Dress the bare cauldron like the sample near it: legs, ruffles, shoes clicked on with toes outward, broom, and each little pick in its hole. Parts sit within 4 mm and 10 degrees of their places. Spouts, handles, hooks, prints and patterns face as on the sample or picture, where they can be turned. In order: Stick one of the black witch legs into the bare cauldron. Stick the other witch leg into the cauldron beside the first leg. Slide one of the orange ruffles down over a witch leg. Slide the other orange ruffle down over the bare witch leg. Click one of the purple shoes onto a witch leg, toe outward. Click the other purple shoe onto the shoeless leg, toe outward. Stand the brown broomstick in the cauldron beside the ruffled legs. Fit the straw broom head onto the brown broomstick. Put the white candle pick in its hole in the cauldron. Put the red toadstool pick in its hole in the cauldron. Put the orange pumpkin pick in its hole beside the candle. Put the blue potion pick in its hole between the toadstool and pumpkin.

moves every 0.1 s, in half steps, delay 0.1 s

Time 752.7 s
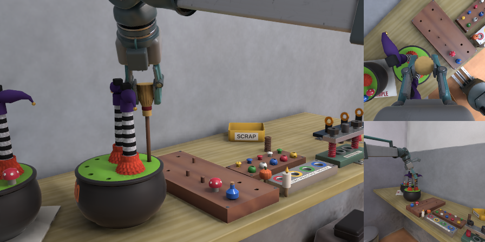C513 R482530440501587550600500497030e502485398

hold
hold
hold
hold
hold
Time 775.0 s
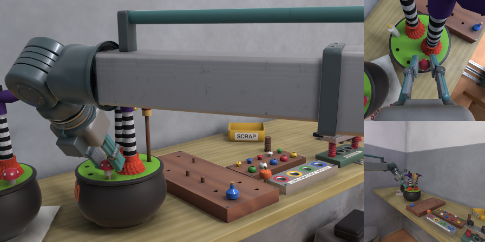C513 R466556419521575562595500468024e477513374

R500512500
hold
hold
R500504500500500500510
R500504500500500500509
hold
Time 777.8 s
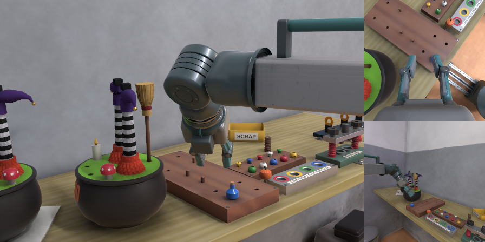C513 R517561435515576563597500477040e529517385

R618530576
R610528576500496500500
R597526574
R573520564
R548512550502498499500
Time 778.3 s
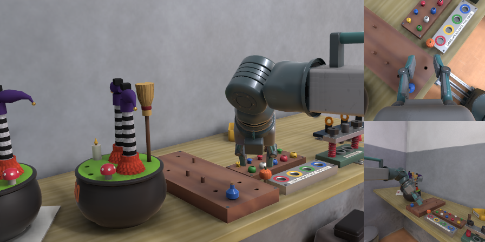C513 R538567450513576563598500479039e549522397

hold
R511502516
hold
hold
hold
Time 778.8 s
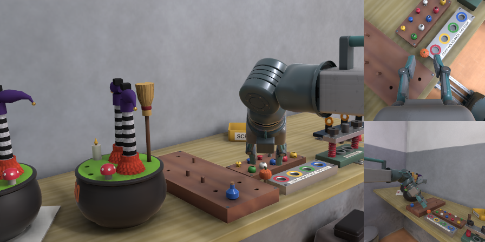C513 R541567454513576564598500480039e551523400

R502506506
R503512512
R505526524
R505536532
R506540536
R508540533
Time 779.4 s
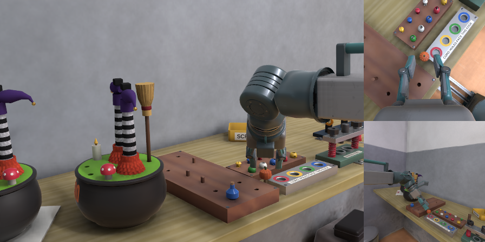C513 R541572458513576564598500480039e552527404

R508532527
R506524521
hold
R500508506
hold
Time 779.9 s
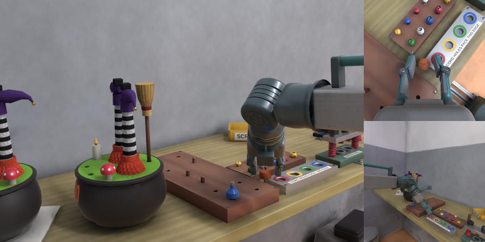C513 R542577462513575564598500480040e552531408

R500502500500500500461
R500500500
hold
hold
hold
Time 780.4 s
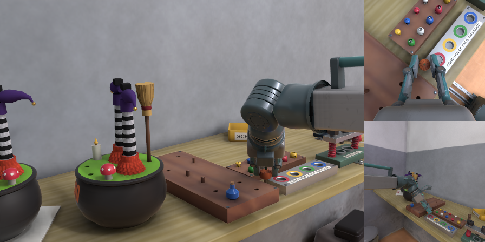C513 R542577462513575564598500480025e552531408

hold
hold
hold
R500488500
R500474500
R500454500
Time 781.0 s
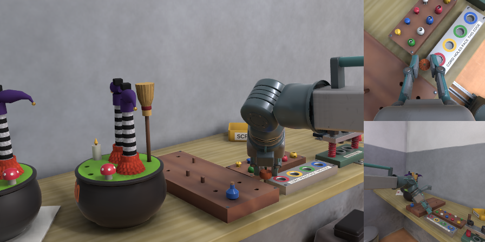C513 R542576462513575564598500480024e552530408

R498436499
R485414498500496500500
R469398495
R445390489500494500500
R425390485500494500500
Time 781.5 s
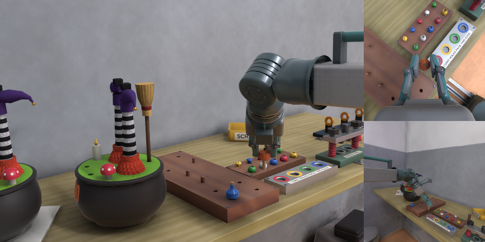C513 R540561462512576564598500481024e550516408

R408396484500494500500
R397404483500494500500
R390412480500494500500
R385416478500494500500
R382418476
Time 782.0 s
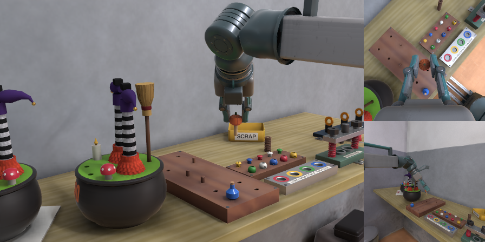C513 R521542458510576565599500485024e533499405

R383418478500494500500
R383418478500494500500
R383418478500494500500
R382420476500494500500
R381418477500494500500
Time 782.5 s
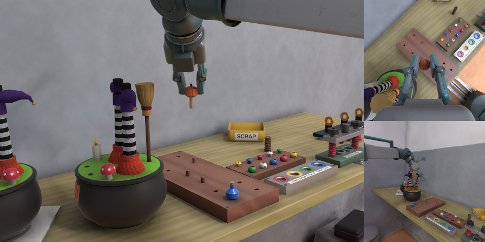C513 R498526454507576565599500489024e512485402

R381420479500494500500
R381418479500494500500
R381420477500494500500
R380426475500494500500
R376446470500492500500
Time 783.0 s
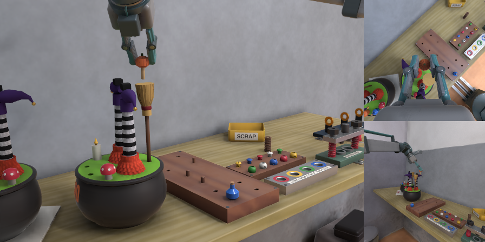C513 R475510449505576565600500493024e491471399

R378476467500492500500
R395528462500490500500
R422574463500490500500
R454612464
R478630469501492502500
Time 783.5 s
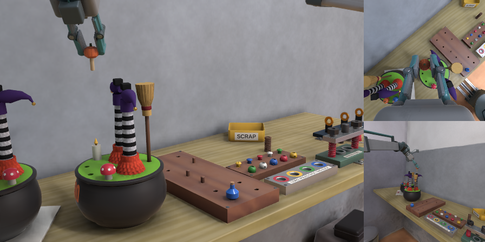C513 R454511442502576565600499499024e475475393

R491640471
R498640473500494500500
R499634475500494500500
R501622477500494500500
R501596483
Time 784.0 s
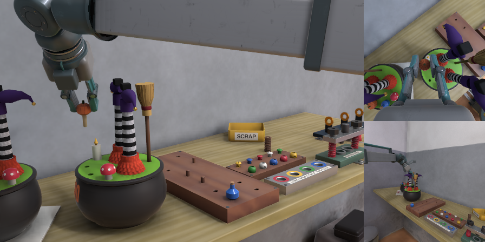C513 R453538437499576565600499502024e476499388

R500568487
R502540493
hold
hold
R500502500
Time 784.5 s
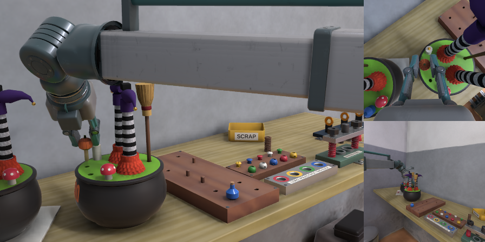C513 R453549435498576565600500504024e477507387

hold
hold
R498506501
R498512501
R498520501
R500522500
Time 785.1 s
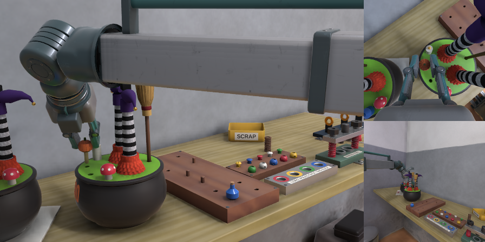C513 R453551435498576565600500504024e476508387

R500526500
R500530500
R500530500
R500528500
R500518500
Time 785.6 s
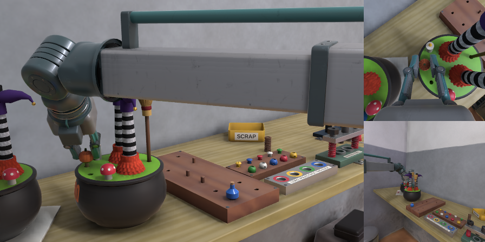C513 R453556435498576565600500504024e476512387

hold
hold
hold
R500502500500500500510
hold
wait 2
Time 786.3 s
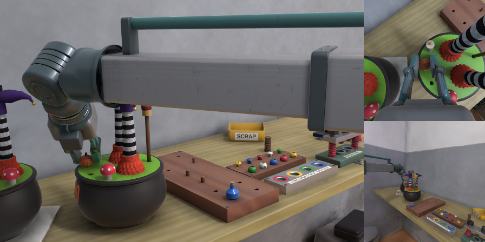C513 R453557435498576565600500504028e476514387

hold
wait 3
R501492489
R503484476
R512468449
R526456426500498500500
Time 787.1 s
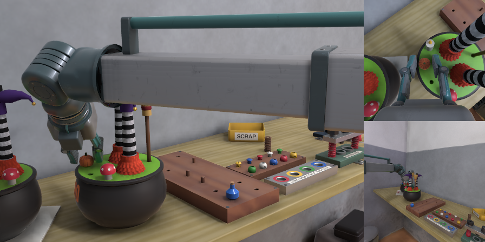C513 R453556433498576565600500504034e477513384

R553452411500494500500
R582458411500488500500
R611474432498484501500
R630492453498480501500
R641506475500478500500
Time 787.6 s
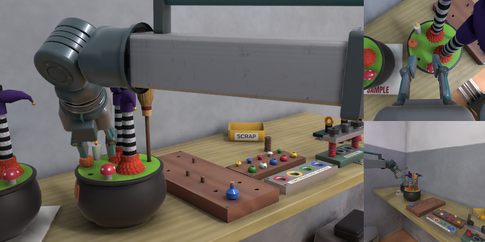C513 R466549418493576565599500510034e496507370

R645516488500478500503
R645520497500478500500
R646522501500478500500
R647524502500480500500
R647526502500480500500
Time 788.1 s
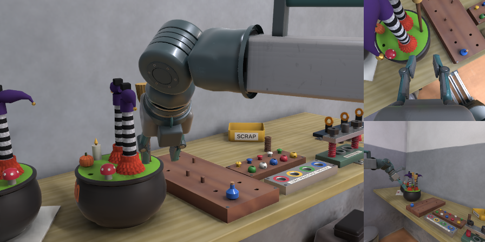C513 R492551416485576563597500524037e523509368

R644528507500480500500
R638534515500478500500
R618542534500476500500
R592548550499474498500
R553546553499478498500
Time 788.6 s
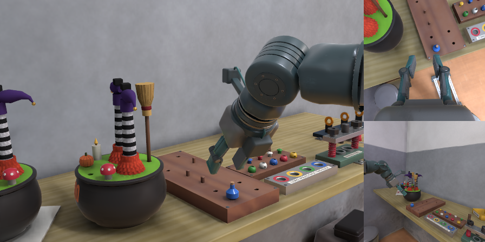C513 R521558419474576560592500539037e558516372

R524536545500484500500
R505520530500490500500
hold
R500504506
hold
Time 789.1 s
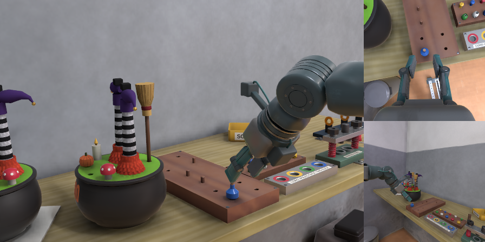C513 R526564427469576557588500548037e563520378

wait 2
R497508505
R493516512
R488532522
R482542530
R481548535
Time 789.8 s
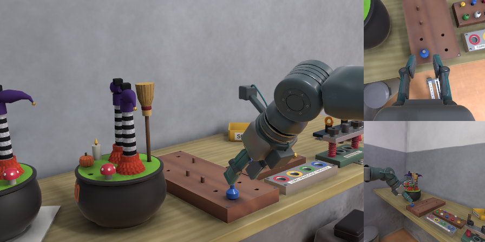C513 R525567429469576557588500548037e561523381

R481546535
R486538529
R490528522
R493518512
hold
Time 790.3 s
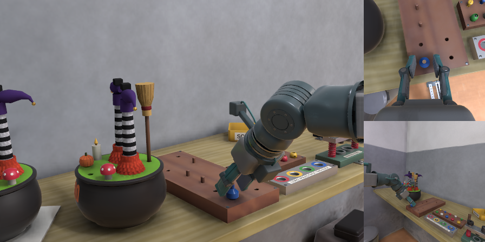C513 R521575434469576557588500548037e558529386

hold
R500500500500500500463
hold
hold
hold
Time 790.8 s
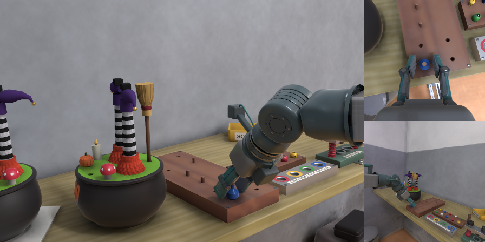C513 R521575435469576557588500548030e558529386

hold
hold
hold
hold
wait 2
R500488500
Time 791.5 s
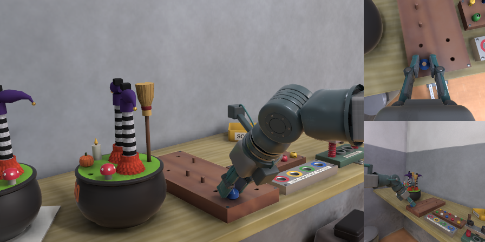C513 R521575435469576557588500548022e558529386

R500472500
R500448500
R497430497
R481410487
R460396472
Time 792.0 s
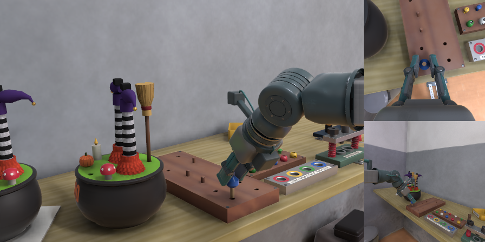C513 R520566434469576557588500548022e557521386

R436396454
R415404440
R402418429
R392428424
R389436420
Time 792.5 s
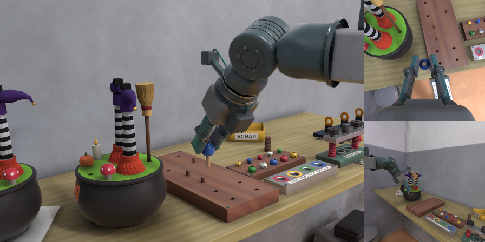C513 R507549424469576557588500548022e547508379

R386440419
R382442420
R378448428
R371466451
R367488479
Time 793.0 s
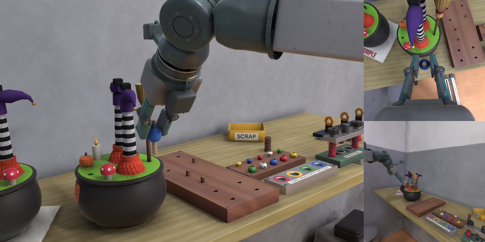C513 R482537408469576557588500548022e522496365

R372518519
R389544554
R411560579501500502500
R432566589
R453558574
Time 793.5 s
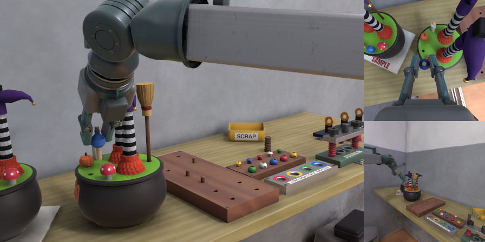C513 R461544417469576557588500548022e501502374

R468542555
R484526532
R492510517
hold
hold
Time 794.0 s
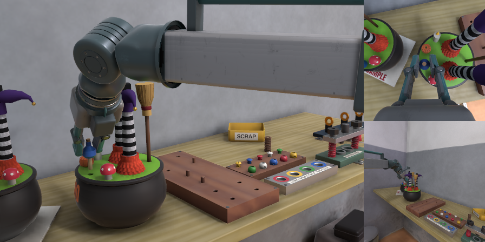C513 R457549424469576557588500548022e497507380

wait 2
R499508498
R497514497
R497520497
R498522499
R500526500
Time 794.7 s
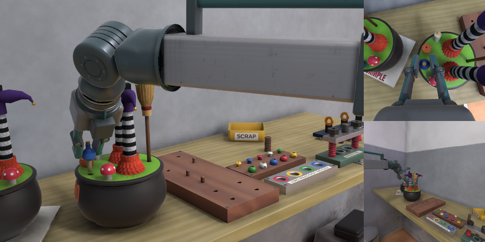C513 R456551424469576557588500548022e496509380

R500530500
R500532500
R500528500
R500518500
hold
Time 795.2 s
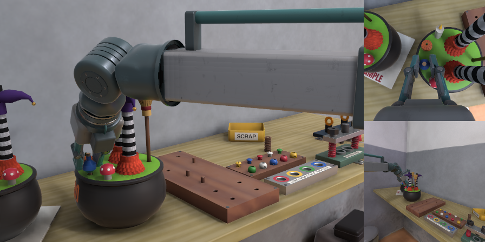C513 R456557424469576557588500548022e496514380

hold
hold
hold
R500502500500500500510
R500502500500500500509
hold
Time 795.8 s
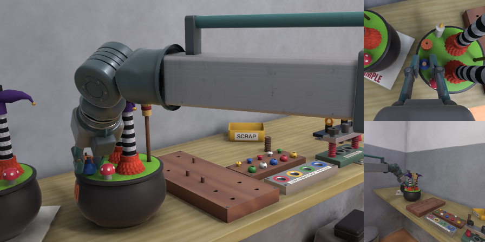C513 R456558424469576557588500548027e496514380

hold
R500500500
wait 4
R503490495
R507476489
R521454473
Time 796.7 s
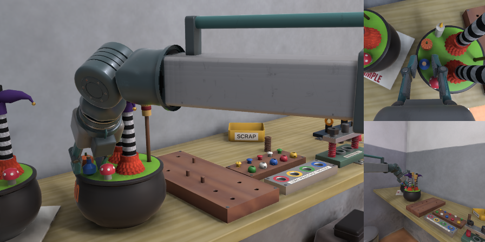C513 R457557424469576557588500548032e497513380

R536438454
R557434433
R576442419500500500540
R590458411500500500540
R599472404500500500540
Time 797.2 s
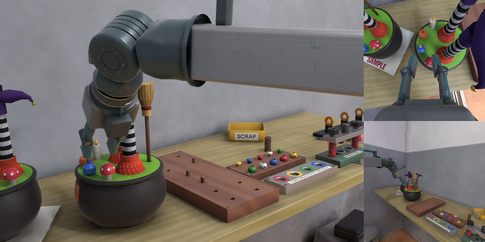C513 R466546413469576557588500548036e504505372

R601484399500500500540
R599490398499500498540
R591492400499500498530
R578494406
R559498424
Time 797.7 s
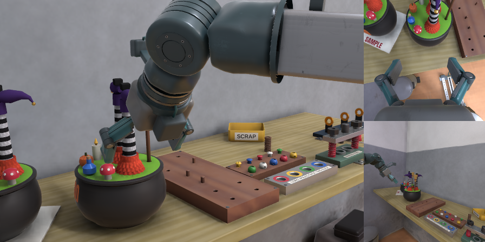C513 R486543392469576557588500548096e527502350

R540500444
R521500467
hold
hold
hold
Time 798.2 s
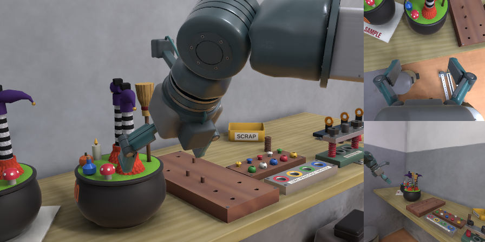C513 R492543385469576557588500548096e533502344

hold
hold
hold
hold
hold
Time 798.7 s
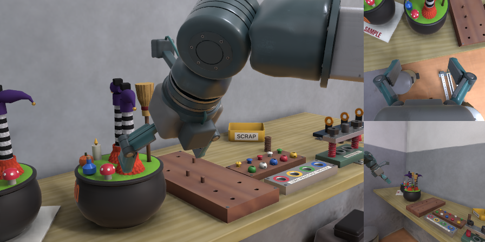C513 R492543385469576557588500548096e533502344

hold
hold
hold
hold
hold
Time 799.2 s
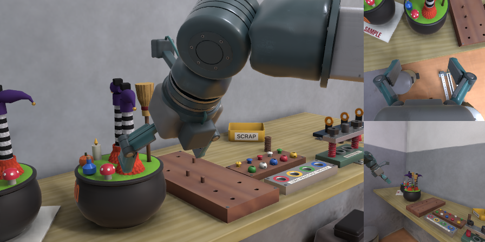C513 R492543385469576557588500548096e533502344

done
